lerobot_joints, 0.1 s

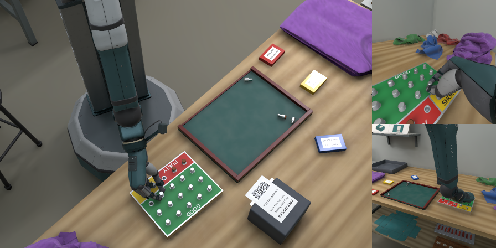R joints 7 82 84 -37 49, 692 -46 37, 42 40 -82, 72 -70 2, 2, tips 15 34 124, 16 58 126, 7 44 66. Torso joints 840. Camera 1164 -145 1133, -50 19 -84, 38 93 -1
{"j1.pos": 7.4, "j2.pos": 82.1, "j3.pos": 84.4, "j4.pos": -36.7, "j5.pos": 48.8, "grip.pos": 2, "thumb_x.pos": 14.8, "thumb_y.pos": 34.3, "thumb_z.pos": 124.2, "index_x.pos": 16.2, "index_y.pos": 58.0, "index_z.pos": 126.5, "middle_x.pos": 6.6, "middle_y.pos": 43.7, "middle_z.pos": 66.0, "t1.pos": 839.6}

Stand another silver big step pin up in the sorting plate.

{"j1.pos": 7.4, "j2.pos": 82.3, "j3.pos": 84.3, "j4.pos": -36.8, "j5.pos": 48.8, "grip.pos": 6, "thumb_x.pos": 14.8, "thumb_y.pos": 30.3, "thumb_z.pos": 124.2, "index_x.pos": 16.2, "index_y.pos": 62.0, "index_z.pos": 126.5, "middle_x.pos": 6.6, "middle_y.pos": 44.0, "middle_z.pos": 65.2, "t1.pos": 839.6}
